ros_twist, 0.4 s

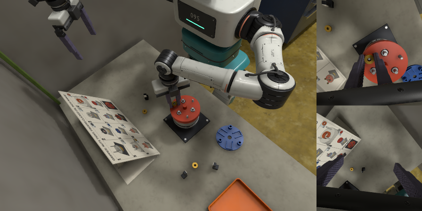R 541 -225 362, 0 0 -100, -82 -58 0, 128. L 417 134 151, 0 0 -100, -90 43 0, 23. Base. Camera 654 481 866, -22 -47 -86, -74 65 -16

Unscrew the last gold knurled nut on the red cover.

right_twist: {linear: {x: 0.000, y: 0.000, z: 0.000}, angular: {x: 0.00, y: 0.00, z: 0.00}}
right_gripper: {position: 0.128}
left_twist: {linear: {x: -0.001, y: 0.001, z: 0.001}, angular: {x: 0.01, y: 0.00, z: 2.08}}
left_gripper: {position: 0.000}
cmd_vel: {linear: {x: 0.000, y: 0.000}, angular: {z: 0.000}}
